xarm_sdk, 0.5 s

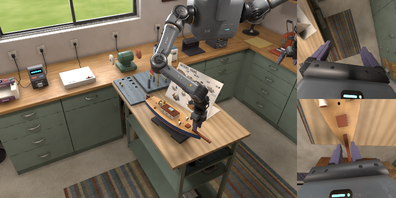R 451 -212 177, 0 0 -100, -47 88 0, 29. L 267 428 460, -34 5 -94, 21 98 -3, 94. Base. Camera 1478 -721 1237, -78 16 -61, 19 98 0
right.set_servo_cartesian([450.6, -212.1, 176.8, -179.8, 0.0, -151.9])
right.set_gripper_position(260)
left.set_servo_cartesian([267.2, 427.7, 459.5, -178.2, -20.2, 167.2])
left.set_gripper_position(850)
base.move(0.0, 0.0, 0.0)

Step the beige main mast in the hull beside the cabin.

right.set_servo_cartesian([449.3, -211.9, 176.8, -179.9, 0.0, -151.9])
left.set_servo_cartesian([266.3, 427.6, 459.2, -178.2, -20.1, 167.2])
base.move(-45.7, -21.3, 5.0)
